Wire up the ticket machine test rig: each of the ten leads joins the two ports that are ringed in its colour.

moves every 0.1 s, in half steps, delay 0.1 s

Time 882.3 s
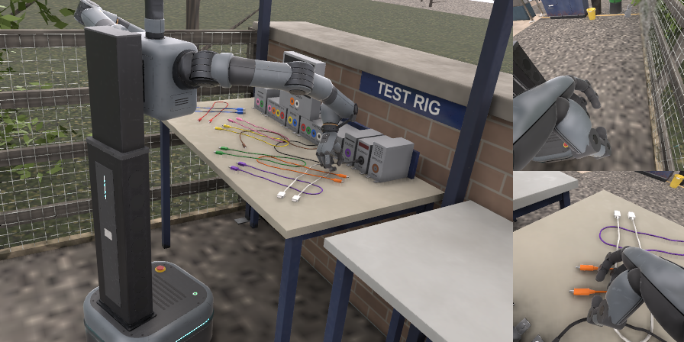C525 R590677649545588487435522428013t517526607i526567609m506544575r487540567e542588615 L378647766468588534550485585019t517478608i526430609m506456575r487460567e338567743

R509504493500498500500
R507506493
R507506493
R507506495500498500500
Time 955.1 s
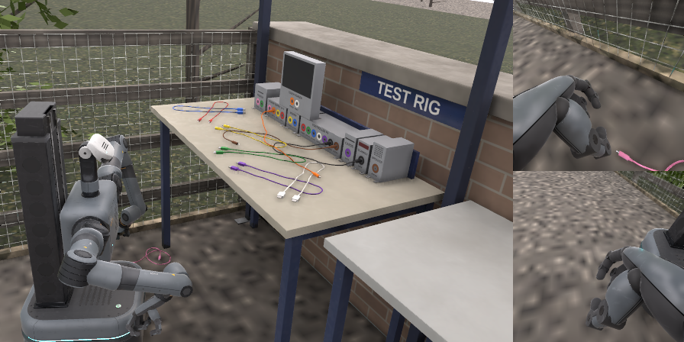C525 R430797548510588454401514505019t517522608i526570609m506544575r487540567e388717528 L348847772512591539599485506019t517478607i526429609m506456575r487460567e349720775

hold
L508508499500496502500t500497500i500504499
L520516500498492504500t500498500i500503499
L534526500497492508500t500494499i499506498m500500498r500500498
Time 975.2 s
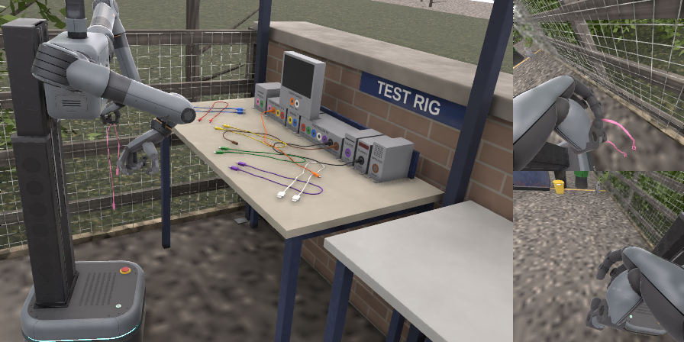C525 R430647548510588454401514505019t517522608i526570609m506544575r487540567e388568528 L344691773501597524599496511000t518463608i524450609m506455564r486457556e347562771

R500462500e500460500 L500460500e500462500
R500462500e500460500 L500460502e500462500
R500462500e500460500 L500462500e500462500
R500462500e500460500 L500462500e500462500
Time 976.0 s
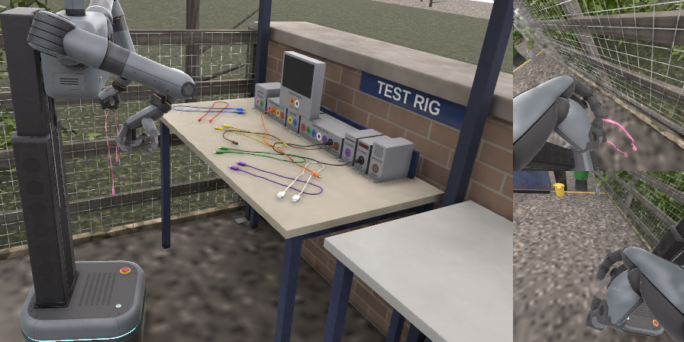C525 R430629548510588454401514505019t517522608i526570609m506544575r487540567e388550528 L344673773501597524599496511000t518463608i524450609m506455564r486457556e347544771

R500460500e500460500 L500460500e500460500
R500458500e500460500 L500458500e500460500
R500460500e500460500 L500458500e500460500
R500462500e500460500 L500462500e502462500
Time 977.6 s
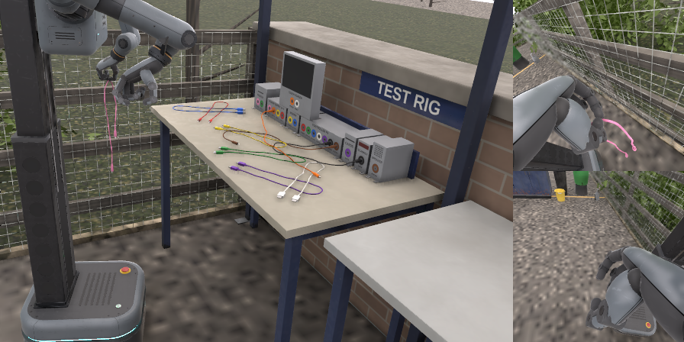C525 R430598548510588454401514505019t517522608i526570609m506544575r487540567e389518528 L344642773501597524599496511000t518463608i524450609m506455564r486457556e347514772

hold
hold
hold
hold
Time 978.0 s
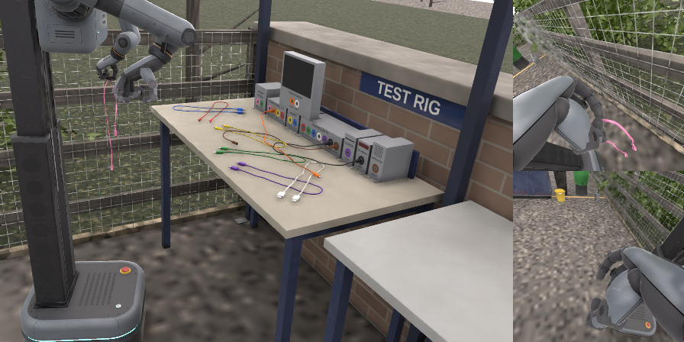C525 R430597548510588454401514505019t517522608i526570609m506544575r487540567e389517528 L344641773501597524599496511000t518463608i524450609m506455564r486457556e347512772

L500496500
L506490503
R500500500 L516482504
L526472505
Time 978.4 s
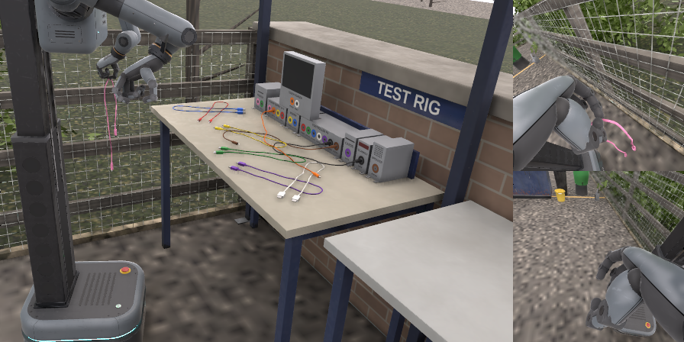C525 R430597548510588454401514505019t517522608i526570609m506544575r487540567e389517528 L346639773501597524599496511000t518463608i524450609m506455564r486457556e347511771

L534462506500498500500
L537458508
L539456510
L539456508500502500500
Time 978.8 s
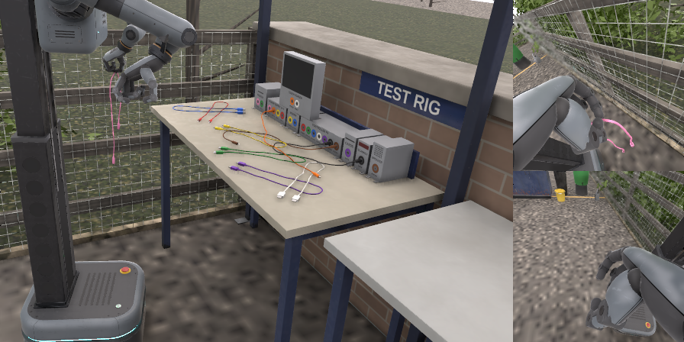C525 R430597548510588454401514505019t517522608i526570609m506544575r487540567e389517528 L354630775501597524599496512000t518463608i524450609m506455564r486457556e346505768

L539456508
L541454511500502500500
L539454510500502500500
L539454508500504500500
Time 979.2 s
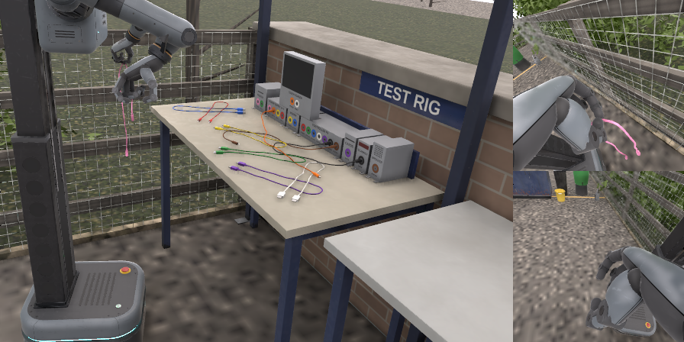C525 R430597548510588454401514505019t517522608i526570609m506544575r487540567e389517528 L363620777501597524599496510000t518463608i524450609m506455564r486457556e344500765

L539454508502504500500
L537454508502504500500
L535454510500506500500
L535452510500506500500
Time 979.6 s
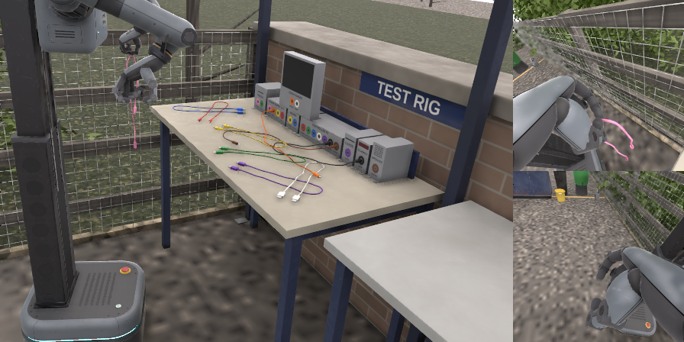C525 R430597548510588454401514505019t517522608i526570609m506544575r487540567e389517528 L371610779502597524600497507000t518463608i524450609m506455564r486457556e343496762

L535450508500506500500e487492491
L531450507500506500500
L529448507500506500500
L527448507500504500500
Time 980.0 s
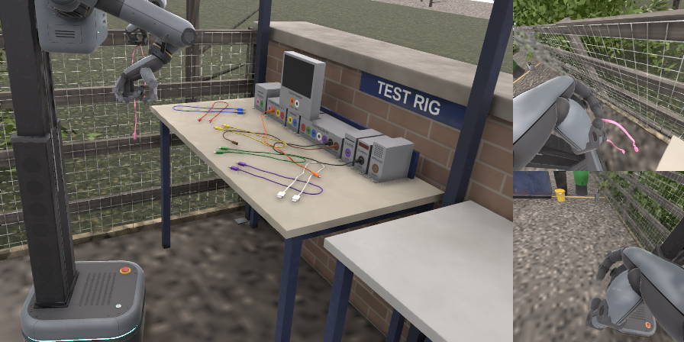C525 R430597548510588454401514505019t517522608i526570609m506544575r487540567e389517528 L378599781503597524600497502000t518463608i524450609m506455564r486457556e340494759

L523446507500504500500
L517444506500510500500
L514446504500514500500
L510448503502518500500e474494481
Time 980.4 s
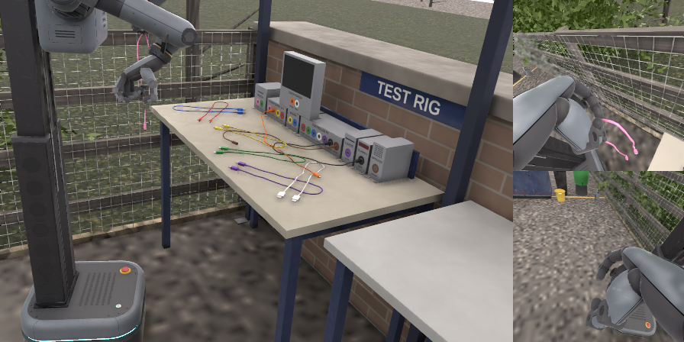C525 R430597548510588454401514505019t517522608i526570609m506544575r487540567e389517528 L382588782504597524600497496000t518463608i524450609m506455564r486457556e338491756

L508452503502522500500e465502486
L506458505500524500500e463506486
L505462507500524500500e465506486
L505464507500524500500e469504485
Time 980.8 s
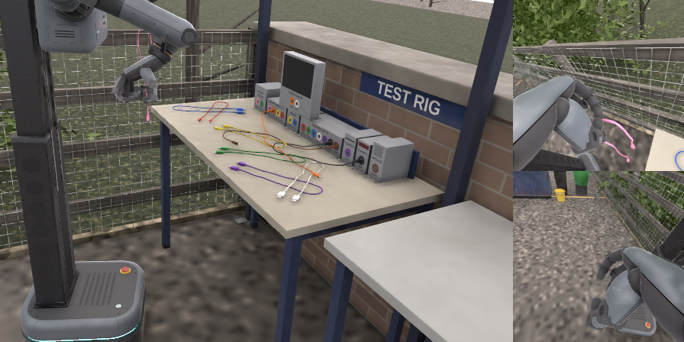C525 R430597548510588454401514505019t517522608i526570609m506544575r487540567e389517528 L384577783509597523597496478000t518463608i524450609m506455564r486457556e329491752

L508466505500526502500e471508487
L511468507500526500500e470520497
L515470510500524500500e469528505
L519474514502524500500e483522506
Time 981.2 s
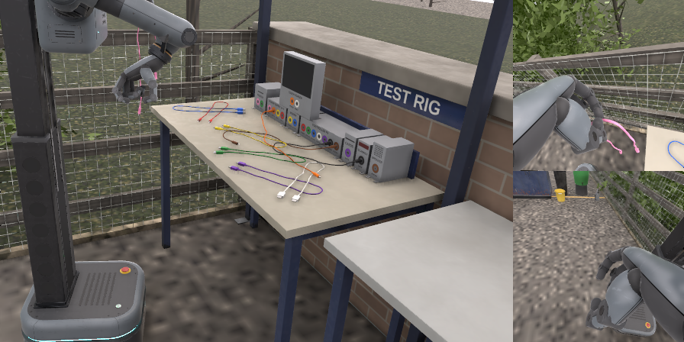C525 R430597548510588454401514505019t517522608i526570609m506544575r487540567e389517528 L387570784513597520591497459000t518463608i524450609m506455564r486457556e323495750

L526478519502524500500
L538484524500520500500
L547488527500516500500
L553492528500512500500
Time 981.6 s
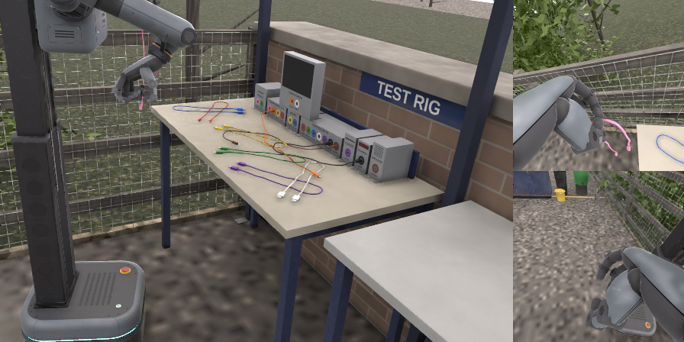C525 R430597548510588454401514505019t517522608i526570609m506544575r487540567e389517528 L394566789516597518584497445000t518463608i524450609m506455564r486457556e325497754

L555494528500512500500
L553496528500510500500
L552496526500508498500
L554496524502508498500
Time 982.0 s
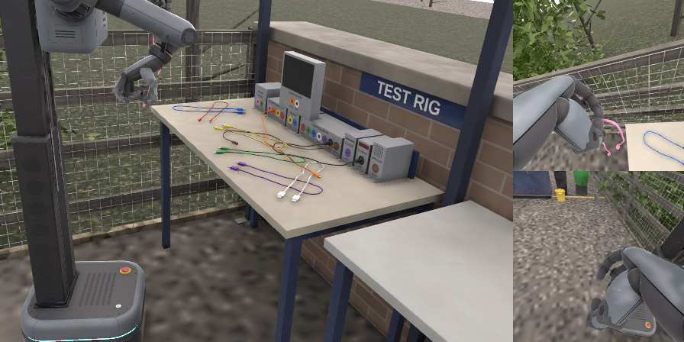C525 R430597548510588454401514505019t517522608i526570609m506544575r487540567e389517528 L407565796517597516579497439000t518463608i524450609m506455564r486457556e333500761

L554496522502508498500
L548496517500506500500
L541498513500504500500
L531500509
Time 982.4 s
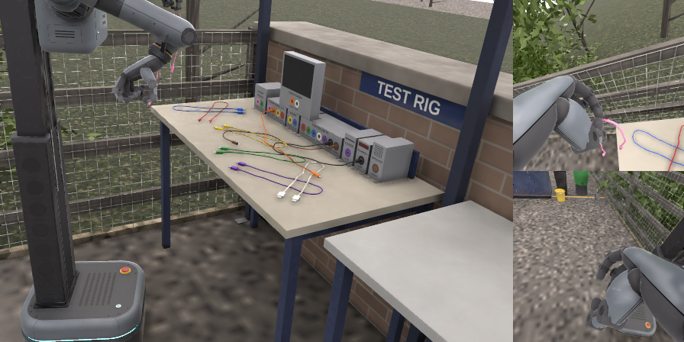C525 R430597548510588454401514505019t517522608i526570609m506544575r487540567e389517528 L416564799517597516577497436000t518463608i524450609m506455564r486457556e340504766

L520500504502502498500
L508498501
L502498498500502500500
hold
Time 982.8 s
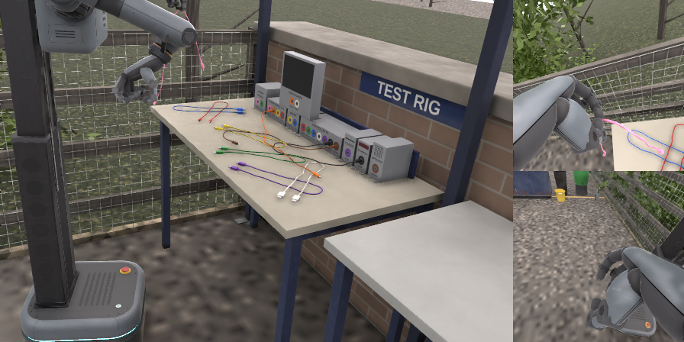C525 R430597548510588454401514505019t517522608i526570609m506544575r487540567e389517528 L420564800518597516576497435000t518463608i524450609m506455564r486457556e344506769

hold
hold
hold
hold
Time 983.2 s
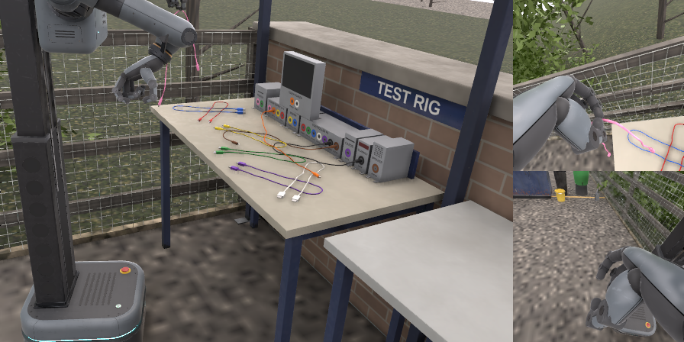C525 R430597548510588454401514505019t517522608i526570609m506544575r487540567e389517528 L420564800518597516576497435000t518463608i524450609m506455564r486457556e344506769

hold
hold
hold
hold
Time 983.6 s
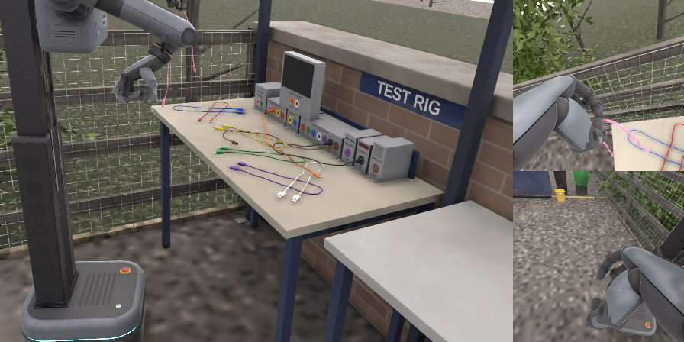C525 R430597548510588454401514505019t517522608i526570609m506544575r487540567e389517528 L420564800518597516576497435000t518463608i524450609m506455564r486457556e344506769

hold
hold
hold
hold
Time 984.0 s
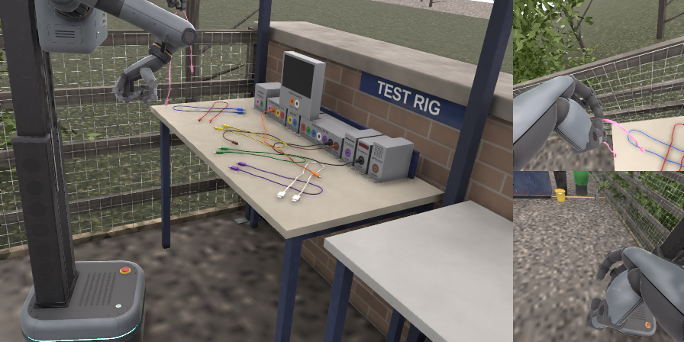C525 R430597548510588454401514505019t517522608i526570609m506544575r487540567e389517528 L420564800518597516576497435000t518463608i524450609m506455564r486457556e344506769

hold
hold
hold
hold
